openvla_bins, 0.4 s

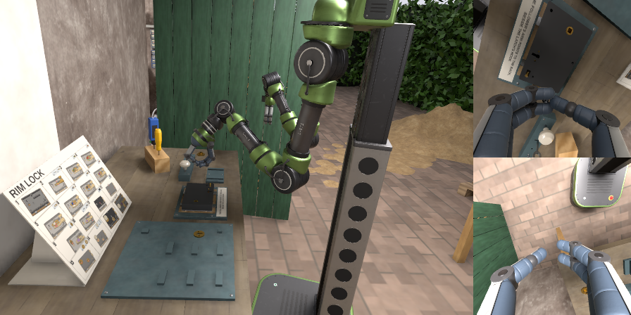R 173 -199 1703, -5 93 37, -19 35 -92, 16, tips 0 -17 146, 12 16 147, -12 16 146. L -148 34 1223, -19 93 32, -90 -4 -43, 0, tips 0 6 129, 12 -5 131, -12 -5 130. Base. Camera 616, 6 -93 -37

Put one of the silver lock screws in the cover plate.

128 128 128 128 128 128 31 128 128 128 128 128 128 128 128 128 148 156 70 128 108 121 0 128 128 128 128 128 128 128 128 128 128 128 128
